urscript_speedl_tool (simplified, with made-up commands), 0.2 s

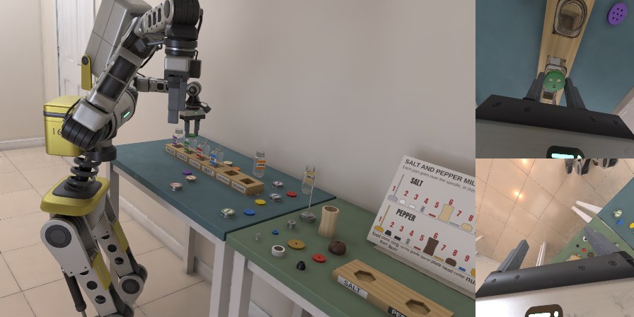R -113 204 902, 0 100 0, 0 0 100, 110. L -162 522 1861, 1 100 1, -76 1 -65, 39. Base. Camera 644, 3 32 95, 100 -10 0

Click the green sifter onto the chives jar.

right: speedl(in_tool([0.000, 0.000, 0.000, 0.00, 0.00, 0.00]), a=5)
right: rq_move(0)
left: speedl(in_tool([-0.001, 0.002, -0.067, 0.00, 0.00, 0.00]), a=5)
left: rq_move(190)
set_base([0.000, 0.000, 0.00])
